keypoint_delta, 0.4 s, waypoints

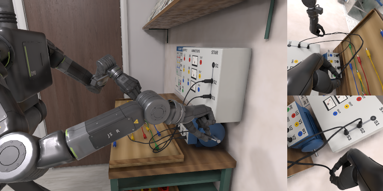R 189 268 491, 57 82 0, 63 -44 64, 1, tips 12 35 125, 16 56 126, 7 45 63, -10 43 56, -22 42 51. L -37 252 782, 47 84 27, -53 3 85, 1, tips 13 -35 125, 16 -57 126, 7 -45 64, -10 -43 57, -22 -42 52. Base. Camera 418, 0 28 96, 100 1 0

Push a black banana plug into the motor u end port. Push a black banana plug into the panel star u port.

R501501501504498504498502498t502508498i501494498m500499502r500499502l501499502 L551557448537489466526487470t502486495i502513495m500499499r501500500l500500500 B499500500
